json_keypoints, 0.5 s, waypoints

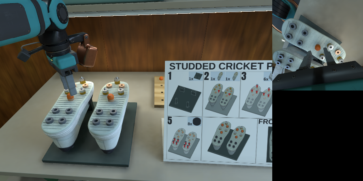R 427 -144 183, 1 0 -100, 89 46 0, 40. Base. Camera -83 -265 478, 82 -15 -55, -21 -98 -5
{"arm": {"points": [426.3, -143.9, 302.6, 400.4, -158.2, 182.5, 453.5, -130.4, 182.7]}, "base": [0.0, 0.0, 0.000]}

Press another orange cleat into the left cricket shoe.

{"arm": {"points": [448.8, -297.4, 308.5, 429.5, -312.3, 188.3, 472.5, -285.8, 188.7]}, "base": [0.2, 0.0, 0.000]}
